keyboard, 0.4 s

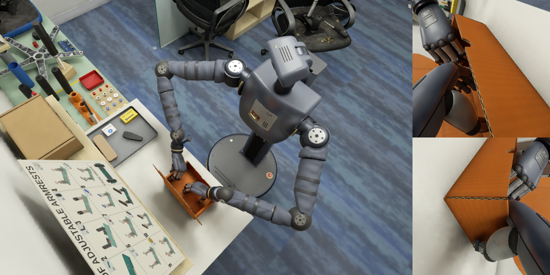R -78 1252 410, -49 75 -45, 65 -3 -76, 5, tips 13 37 123, 21 57 124, 4 58 124, -12 58 122, -27 60 109. L 27 1257 308, -41 86 -29, 63 4 -77, 56, tips 15 -11 124, 20 -82 125, 4 -83 125, -12 -84 122, -28 -86 110. Base. Camera 2015, 7 89 45, 100 -7 0

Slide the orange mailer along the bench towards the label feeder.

R> a24 s36 q4 x5 thumb -1 -9 4 index 1 2 1 middle 0 1 1 ring 0 2 1 L> a18 r1 s29 q4 x1
